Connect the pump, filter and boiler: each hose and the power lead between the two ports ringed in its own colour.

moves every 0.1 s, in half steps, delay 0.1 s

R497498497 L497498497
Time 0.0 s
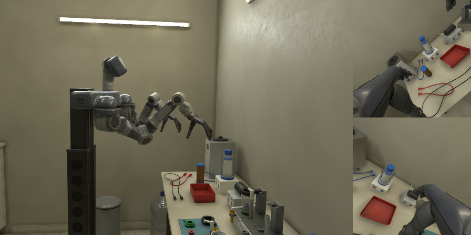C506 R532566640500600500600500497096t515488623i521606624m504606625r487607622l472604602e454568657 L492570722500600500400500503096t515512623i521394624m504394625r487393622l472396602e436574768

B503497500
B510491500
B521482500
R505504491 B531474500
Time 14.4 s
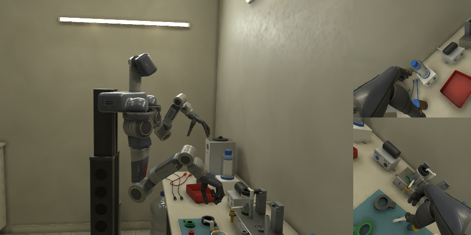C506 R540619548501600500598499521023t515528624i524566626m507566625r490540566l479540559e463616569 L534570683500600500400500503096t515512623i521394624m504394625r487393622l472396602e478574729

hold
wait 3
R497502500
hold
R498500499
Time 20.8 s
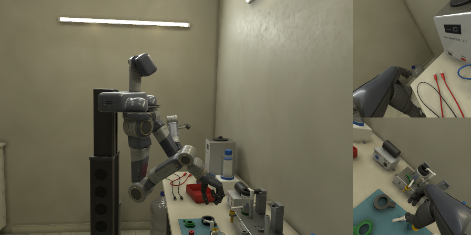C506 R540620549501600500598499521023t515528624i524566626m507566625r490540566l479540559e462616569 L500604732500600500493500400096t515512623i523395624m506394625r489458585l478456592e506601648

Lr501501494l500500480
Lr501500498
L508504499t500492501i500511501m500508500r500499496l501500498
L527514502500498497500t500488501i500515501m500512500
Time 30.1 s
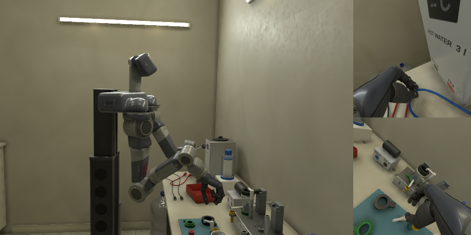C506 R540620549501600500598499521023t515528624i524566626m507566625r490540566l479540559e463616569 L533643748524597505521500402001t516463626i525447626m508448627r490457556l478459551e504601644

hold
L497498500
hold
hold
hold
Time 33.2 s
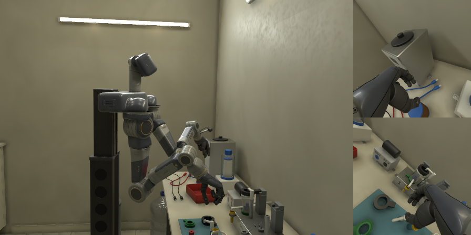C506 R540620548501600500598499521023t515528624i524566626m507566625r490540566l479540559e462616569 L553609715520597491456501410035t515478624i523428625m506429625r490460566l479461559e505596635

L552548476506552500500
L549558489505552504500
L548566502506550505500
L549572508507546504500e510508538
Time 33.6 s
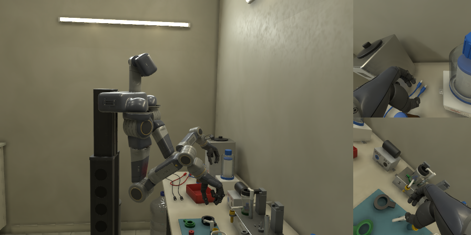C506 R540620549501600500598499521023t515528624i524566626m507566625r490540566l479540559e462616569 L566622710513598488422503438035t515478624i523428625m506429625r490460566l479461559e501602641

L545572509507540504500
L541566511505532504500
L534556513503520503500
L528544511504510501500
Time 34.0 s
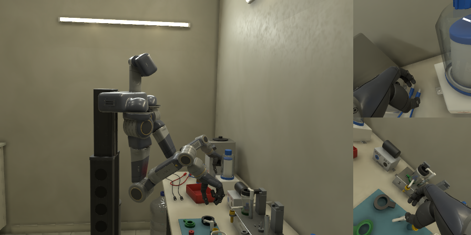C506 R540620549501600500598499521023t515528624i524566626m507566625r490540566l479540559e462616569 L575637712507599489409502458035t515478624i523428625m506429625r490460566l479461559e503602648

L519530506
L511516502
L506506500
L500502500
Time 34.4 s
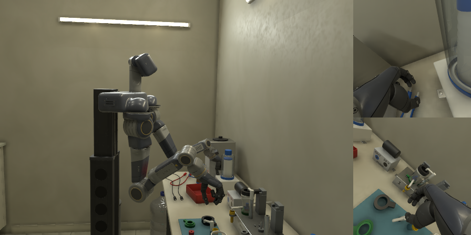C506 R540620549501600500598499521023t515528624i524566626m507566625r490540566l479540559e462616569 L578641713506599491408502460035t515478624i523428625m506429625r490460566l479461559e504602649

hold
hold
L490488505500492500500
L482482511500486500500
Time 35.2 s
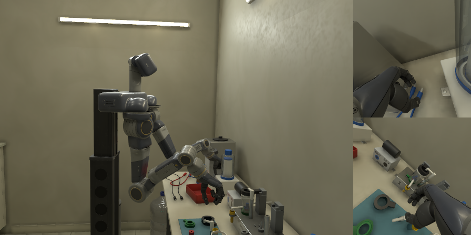C506 R540620549501600500598499521023t515528624i524566626m507566625r490540566l479540559e462616569 L574640716508599492414502449035t515478624i523428625m506429625r490460566l479461559e502603648

L496506502
L497502500
hold
hold
L502500494499506504500
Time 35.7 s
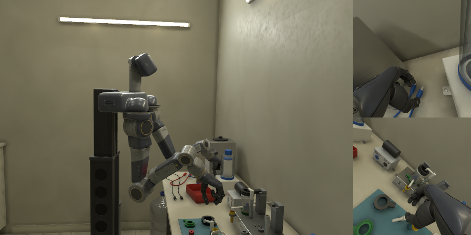C506 R540620549501600500598499521023t515528624i524566626m507566625r490540566l479540559e462616569 L573642717508599492415502447035t515478624i523428625m506429625r490460566l479461559e501603647

L506502490499510507500
L508508488498512509500e520488504
L508514488498514509500
L506518490499510507500
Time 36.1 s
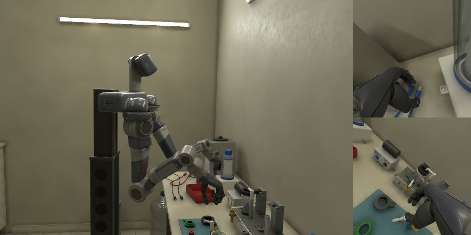C506 R540620549501600500598499521023t515528624i524566626m507566625r490540566l479540559e462616569 L575643715502599490412497453035t515478624i523428625m506429625r490460566l479461559e505602649

L502524491500508506500
L500524494
L498520499499502502500
L498514499
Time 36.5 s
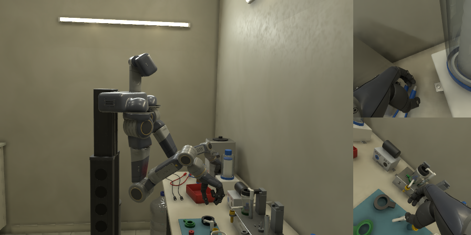C506 R540620549501600500598499521023t515528624i524566626m507566625r490540566l479540559e462616569 L575648713498599490410494458035t515478624i523428625m506429625r490460566l479461559e504602649

L498508499
L497504495
L494500492
L489498488502502501500
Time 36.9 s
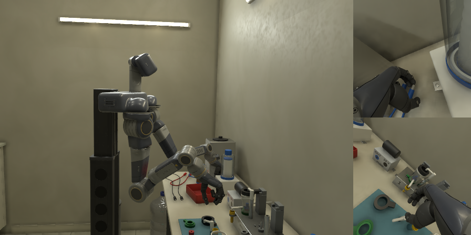C506 R540620549501600500598499521023t515528624i524566626m507566625r490540566l479540559e462616569 L575650712497599489409493458035t515478624i523428625m506429625r490460566l479461559e503603649

L489498485
L487498484499504502500
L487500484499504502500
L490500487
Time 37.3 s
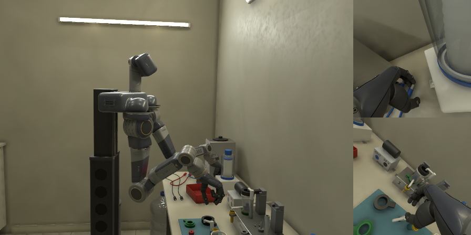C506 R540620549501600500598499521023t515528624i524566626m507566625r490540566l479540559e462616569 L573650709496599489409492460035t515478624i523428625m506429625r490460566l479461559e501604648

L492498491502502501500
L494492498
L497486503
L497480510
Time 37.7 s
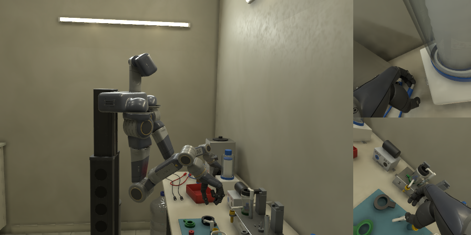C506 R540620549501600500598499521023t515528624i524566626m507566625r490540566l479540559e462616569 L572649708495599490408491461035t515478624i523428625m506429625r490460566l479461559e500604647

L494478519
L493484520
L494492516501500498500
hold
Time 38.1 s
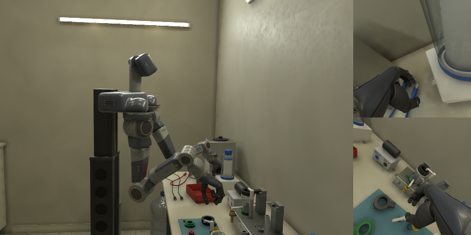C506 R540620549501600500598499521023t515528624i524566626m507566625r490540566l479540559e462616569 L571646711495599490408491461035t515478624i523428625m506429625r490460566l479461559e502604649

hold
hold
L497500500499494502500t500497500i500501500m500501500
L497502503497486500500t501488498i500506499m500505499r500500498l500500499e507494492
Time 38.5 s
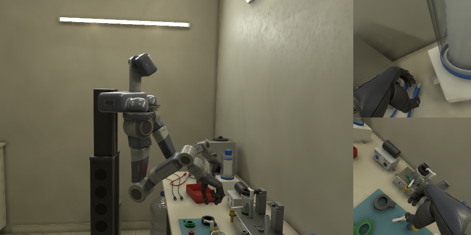C506 R540620549501600500598499521023t515528624i524566626m507566625r490540566l479540559e462616569 L571646712495599491408492461035t515478624i523428625m506429625r490460566l479461559e502604649

L497506503497482500500t500496500i500502500m500502500r500499500l500501500
L497508503496480502500t501487497i500507499m500507498r500500498l500500498
L497510503494480500500t499505501i500499501m500499501r500500501l500500501
L497512503496480499500
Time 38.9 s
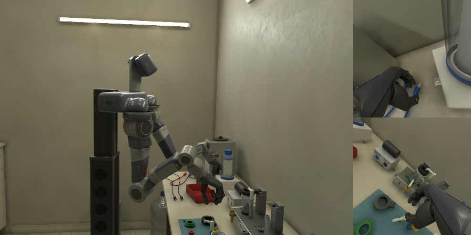C506 R540620549501600500598499521023t515528624i524566626m507566625r490540566l479540559e462616569 L571647713496599487415490448020t516468623i523433625m506434624r490460565l479461558e503603647

L497516503497484500500m500496501
L496516502497490500500
L496512502
L497508500500498500500
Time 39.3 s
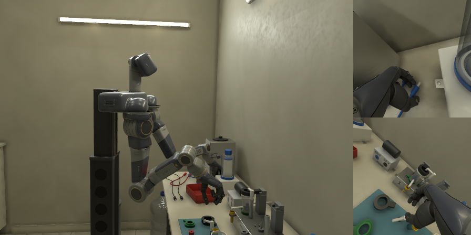C506 R540620549501600500598499521023t515528624i524566626m507566625r490540566l479540559e462616569 L571650713498599484420489441029t515475624i523431626m506431625r490460566l479461560e502603647

L497508500m500499501
hold
Li501499500m500498502
hold
Lt501495500i501504500m500501502
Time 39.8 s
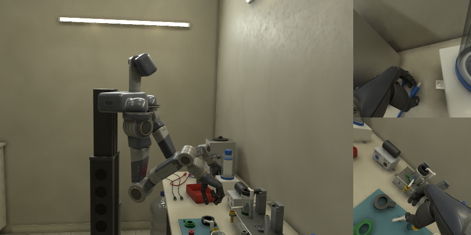C506 R540620548501600500598499521023t515528624i524566626m507566625r490540566l479540559e462616569 L571651713499599485421490440029t514475625i524432626m506432624r490460566l479461560e502603647

Lt501494500i500506500m500503501
Lm500503501
Lt500495500i499506500m500504501
Lt500500499m500503501
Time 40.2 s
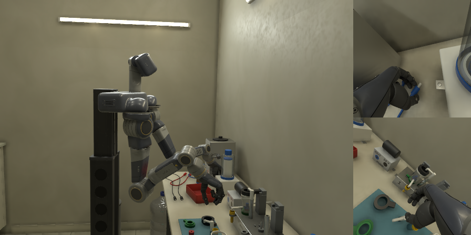C506 R540620548501600500598499521023t515528624i524566626m507566625r490540566l479540559e462616569 L571651714499599485421490440020t515471625i524436626m506436624r490460566l479461560e502603647

Lt500501500i500501500m500503501
Lm500504501
Lm500504501
Lm500504501
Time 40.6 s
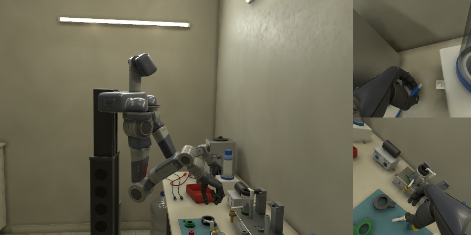C506 R540620548501600500598499521023t515528624i524566626m507566625r490540566l479540559e462616569 L571651714499599485421490440017t515472625i524438626m506440625r490460566l479461560e502603647

Lm500504501
Lm500504501
Lt500493499i499504499m500501500
Lt501482494i499509497m500504497r500500498l500500498
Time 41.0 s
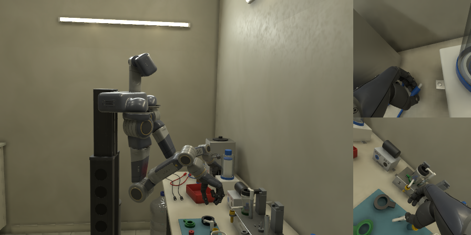C506 R540620548501600500598499521023t515528624i524566626m507566625r490540566l479540559e462616569 L571651714499599485421490440016t515472625i524438626m506446625r490460566l479461560e502603647

Lt502471490i498513496m499508495r500500497l501500497
Lt503470488i498513495m499511494
Li498513495m499512494r500500497l501499497
Lr500500497
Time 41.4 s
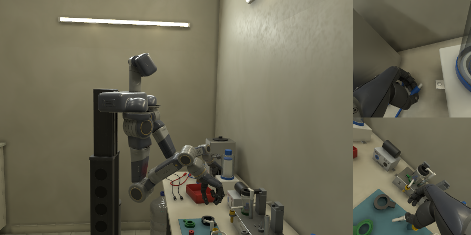C506 R540620548501600500598499521023t515528624i524566626m507566625r490540566l479540559e462616569 L571651713498599485421489440011t515468624i524440625m506445624r490460563l479461557e502603647

Ll500500498
Lt502473489r500500497l500500498
L496498499
L496492499499502502500r500499497l500499498
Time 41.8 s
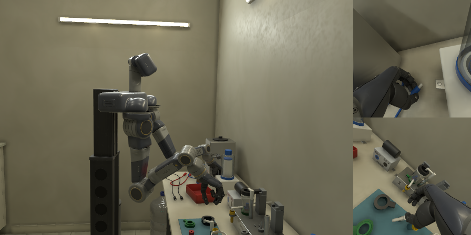C506 R540620548501600500598499521023t515528624i524566626m507566625r490540566l479540559e462616569 L571651713498599485421489440010t516468624i524440625m507445624r490460560l479460555e502603647

L498480499500512500500
L500468500500524500500
L500466500500528500500m499513493r499499498l500499498
L500472500500526500500
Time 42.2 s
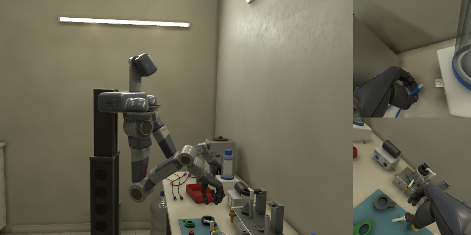C506 R540620549501600500598499521023t515528624i524566626m507566625r490540566l479540559e462616569 L570646713496599485415488449010t515468624i524441625m507445625r490459558l479459553e504602649

L498484499500516500500
L497494500t504473489m497514493r500498499
hold
hold
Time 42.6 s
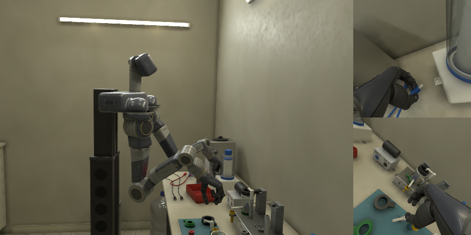C506 R540620549501600500598499521023t515528624i524566626m507566625r490540566l479540559e462616569 L570644713494599485410488458010t515468624i524441625m507444625r490458556l478458551e505602650

hold
L498486496501506498500
L497472495503514497500e507494498
L495458490504520495500
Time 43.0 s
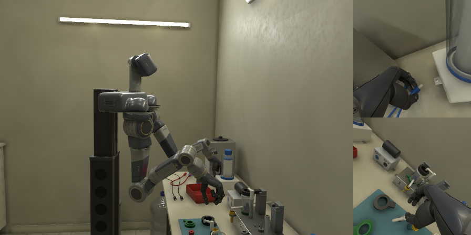C506 R540620549501600500598499521023t515528624i524566626m507566625r490540566l479540559e462616569 L570642713494599486409489461010t515468624i524441625m506445625r490457556l478459551e506601650

L493448486504526495500
L490438481505528494500
L487434478505528494500
L484432473505528494500
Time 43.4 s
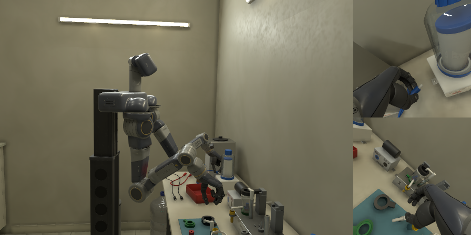C506 R540620549501600500598499521023t515528624i524566626m507566625r490540566l479540559e462616569 L569632711496599490403493476010t515468624i524441625m506445625r490457556l478459551e506601650

L479434469504526495500e508492494
L476436461502522494500e506492490
L473438458501520496500e503496487
L474446457503516497500
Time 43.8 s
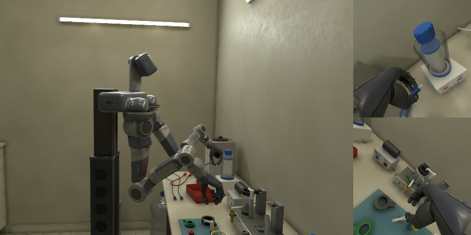C506 R540620549501600500598499521023t515528624i524566626m507566625r490540566l479540559e462616569 L565618704499600494400498495010t515468624i524441625m506445625r490457556l478459551e507600649

L477454459501512498500
L478466465500508500500
L481474470500506500500
L486482477t505473489m499515492
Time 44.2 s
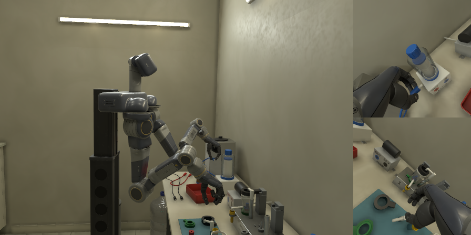C506 R540620549501600500598499521023t515528624i524566626m507566625r490540566l479540559e462616569 L560607694500600496400500505010t515468624i524441625m506445625r490457556l478459551e506600646

L490486484500502500500
hold
hold
L497500500
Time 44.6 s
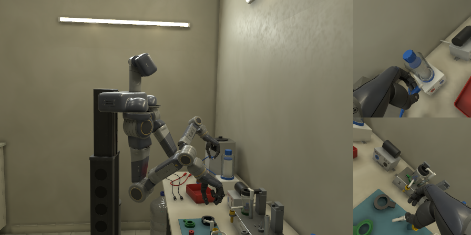C506 R540620548501600500598499521023t515528624i524566626m507566625r490540566l479540559e462616569 L559605691500600496400500507010t516468624i524442625m509445625r490457556l478459551e506600645

hold
hold
hold
hold
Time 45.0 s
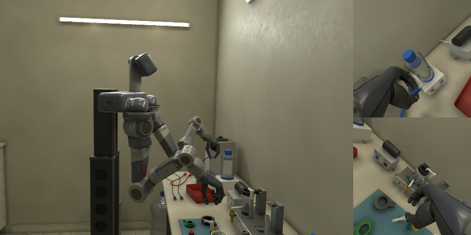C506 R540620549501600500598499521023t515528624i524566626m507566625r490540566l479540559e462616569 L559605691500600496400500507010t516468624i524442625m509445625r490457556l478459551e506600645

Li497510496m496515491
L497494500
L498480499500502500500
L500462497500504500500
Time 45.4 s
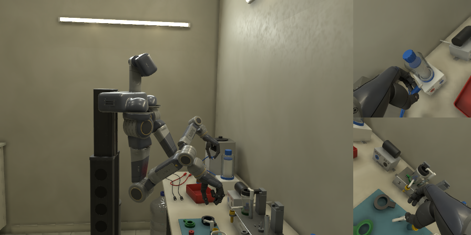C506 R540620549501600500598499521023t515528624i524566626m507566625r490540566l479540559e462616569 L559604691500600496400500507010t516468624i523441625m505446624r490457556l478459551e507599645

L498444496498506499500i499512496m501513493e543466505
L498432496498508499500e564432478
L497432492500508500500e575390443
L496438486499508502500e566372433
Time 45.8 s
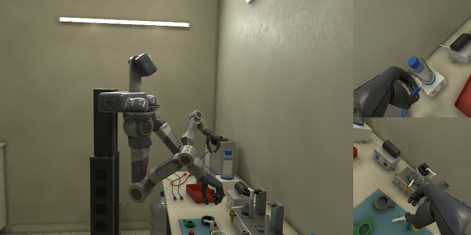C506 R540619549501600500598499521023t515528624i524566626m507566625r490540566l479540559e462616569 L559592690501600496401501511010t518468624i524442625m509446624r490457556l478459551e520584641

L493438483499508502500t500472489i498510497m496514492e548376444
L489430480500506500500e530380450
L484422476500504500500e516382453
L478422468e501396456
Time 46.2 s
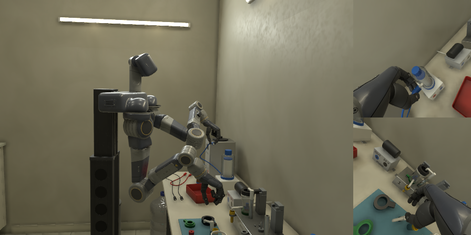C506 R540620548501600500598499521023t515528624i524566626m507566625r490540566l479540559e462616569 L557577686500600494401501516010t518469624i524442625m509446624r490457556l478459551e527557629

L471428460502496501500e482414447
L465440454502486501500e464434437
L460452452500478500500e445444426
L458466453500470500500e430460422
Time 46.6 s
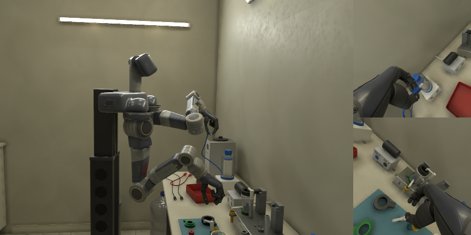C506 R540620548501600500598499521023t515528624i524566626m507566625r490540566l479540559e462615569 L551563677500600495401501510010t518468624i524442625m509446624r490457556l478459551e520541616

L459478459499464502500e422474425
L462488467499462502500e415486427
L467494474502462501500e413496438
L470498480502464501500e424512453
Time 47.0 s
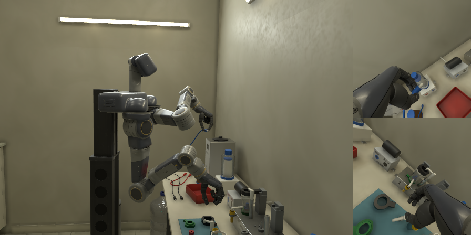C506 R540620548501600500598499521023t515528624i524566626m507566625r490540566l479540559e463616569 L543559668502600494401501483010t518468624i524442625m509446624r490457556l478459551e502537600

L475500483500468500500e442524469
L479500487500474500500e462534480
L484500491500480500500t499472489i498509497
L490502494499486502500
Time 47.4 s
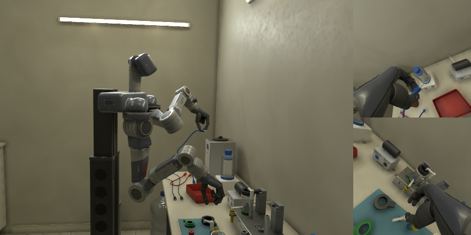C506 R540620548501600500598499521023t515528624i524566626m507566625r490540566l479540559e462616569 L539559665503600495407501463010t518468624i524442625m509446624r490457556l478459551e494541595

L491500498500492503500
L493500499502496501500
L497500500
hold
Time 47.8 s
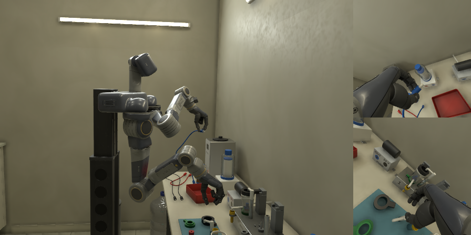C506 R540620548501600500598499521023t515528624i524566626m507566625r490540566l479540559e463616569 L537559664503600496410500456010t517468624i523442625m509446624r490457556l478459551e491545594

Lm496515491
hold
hold
Lt501473489i499509496m499514492
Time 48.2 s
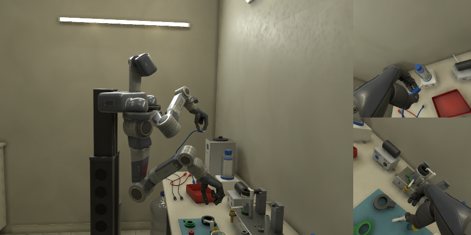C506 R540620548501600500598499521023t515528624i524566626m507566625r490540566l479540559e463616569 L537559664503600495410500456010t516468624i523441625m506445624r490457556l478459551e491545594

hold
L497498503
Lt500480493i499509497m501510495
Lt500484495i499508498m502509496
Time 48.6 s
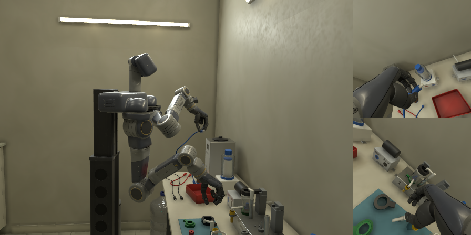C506 R540620548501600500598499521023t515528624i524566626m507566625r490540566l479540559e463616569 L537559664503600495410500456006t515465623i524441625m503447624r490457556l478459551e491545594

hold
Lm501511494
Lt500483494i498508497m499513493
hold
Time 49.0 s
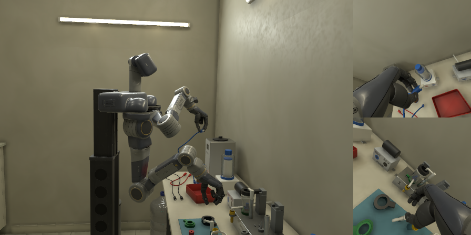C506 R540620548501600500598499521023t515528624i524566626m507566625r490540566l479540559e463616569 L537559664503600495410500456007t515465624i525442625m506446625r490457556l478459551e491545594

hold
Lt503484494i498509497m502506497
Lt502488495i499506498m502503499
Lt499508503i501497502m502494504r500503507l501502506
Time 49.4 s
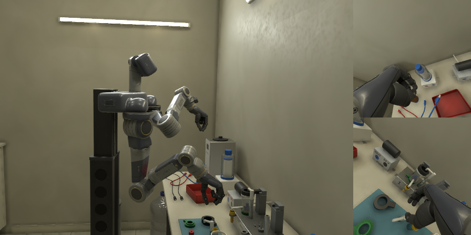C506 R540620548501600500598499521023t515528624i524566626m507566625r490540566l479540559e463616569 L537559664503600496410500456000t516455621i523447624m505453621r490457556l478459551e491545594

Lt499505504i501500502m501497504r500503510l501502509
Lt498504503i500501501
Lt499499501i500504500
Lt500496499i499503499m500502499l500500501
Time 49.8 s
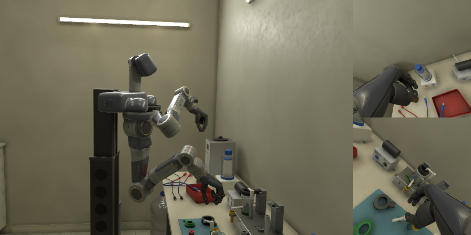C506 R540620548501600500598499521023t515528624i524566626m507566625r490540566l479540559e463616569 L537559664502600496410500456000t515460624i524447625m506449626r490460565l479461559e491545594

Lt501486495i498507498m499507496r500500498l500500498
Lt502476489i497511495m499512493r500500497
Lt502482492i498508496m499509495l501500497
Lt501492497i499504498m501503498r500500497l501499497
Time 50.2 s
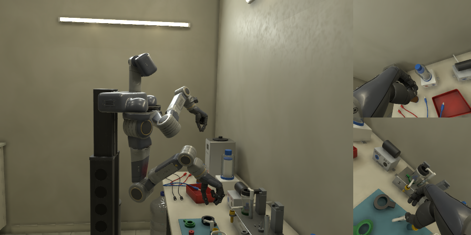C506 R540620548501600500598499521023t515528624i524566626m507566625r490540566l479540559e463616569 L537559664502600496410500456000t515457623i523449625m505452624r490460564l479461558e491545594

Lt500502501i499501500m503497502r500500497
Li500501500l500500498
Lt499501500m500499501r500499498l500500498
hold
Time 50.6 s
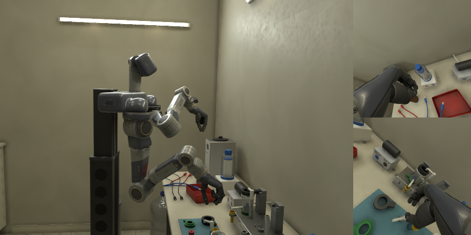C506 R540620548501600500598499521023t515528624i524566626m507566625r490540566l479540559e463616569 L537559664502600496410500456000t516456623i524447626m506452625r490460561l479460555e491545594

Lm499499500
Re516494527 Lr500499500l500500501
Ll500500501
Lr500500501
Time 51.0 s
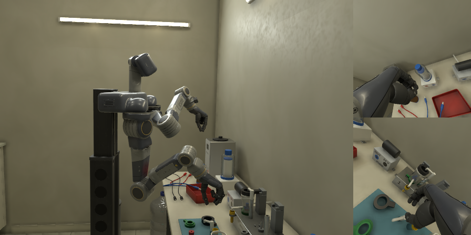C506 R540620548501600500598499521023t515528624i524566626m507566625r490540566l479540559e464615573 L537559664502600496410500456000t516456623i524447626m505452624r490459560l478460555e491545594

hold
Li499502499
Re492504482
Re485506466
Re485506466
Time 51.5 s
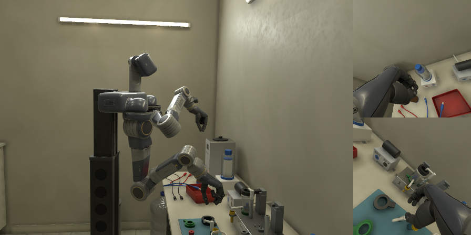C506 R540620548501600500598499521023t515528624i524566626m507566625r490540566l479540559e464615571 L537559664502600496410500456000t516457623i524448625m505452624r490459560l478460555e491545594

Re488504471
Re491502479
Re495500485
hold
